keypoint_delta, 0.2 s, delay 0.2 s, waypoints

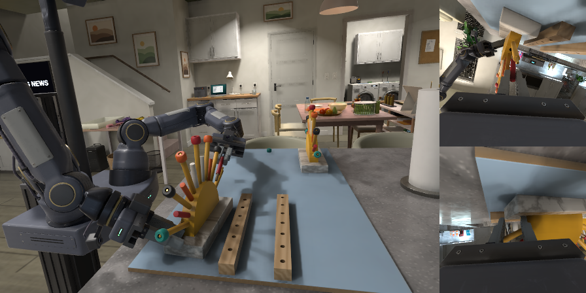R -107 307 486, 84 54 7, -8 -1 100, 30. L -9 229 743, -20 21 -96, 96 22 -15, 11. Base. Camera 361, -2 25 97, 100 7 0

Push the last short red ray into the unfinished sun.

R500509501497505493496507502 L491511488488496501508500499 B500500500
